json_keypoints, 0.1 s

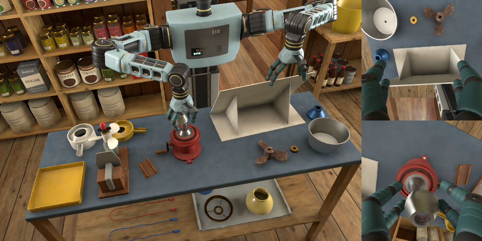R 428 -167 1022, 0 -1 -100, 39 -92 1, 60, tips 18 -38 131, 19 38 131, -19 35 131, -19 -35 130. L 387 258 1131, 0 0 -100, 0 -100 0, 112, tips 19 66 131, 19 -66 131, -19 -66 131, -19 66 131. Base. Camera 1227 -234 1783, -73 5 -68, 14 99 -8
{"right": {"points": [427.7, -166.1, 1142.4, 412.4, -130.4, 1022.0, 443.7, -204.1, 1022.8], "thumb": [18.3, -38.2, 131.2], "index": [18.6, 38.0, 131.3], "middle": [-18.6, 35.0, 131.2], "ring": [-18.6, -34.5, 130.5]}, "left": {"points": [387.1, 257.5, 1250.9, 386.7, 191.9, 1130.8, 386.6, 323.6, 1131.0], "thumb": [18.6, 66.1, 131.0], "index": [18.6, -66.1, 131.0], "middle": [-18.6, -66.1, 131.0], "ring": [-18.6, 66.1, 131.0]}, "base": [0.0, 0.0, 0.000]}

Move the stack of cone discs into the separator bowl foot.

{"right": {"points": [422.2, -152.2, 1137.5, 406.4, -115.4, 1017.5, 437.8, -189.3, 1017.6], "thumb": [18.3, -38.0, 131.1], "index": [18.6, 38.4, 131.3], "middle": [-18.6, 25.4, 130.1], "ring": [-18.6, -26.7, 129.3]}, "left": {"points": [387.2, 257.4, 1250.9, 386.8, 191.7, 1130.7, 386.6, 323.4, 1131.0]}, "base": [0.2, 0.0, 0.000]}
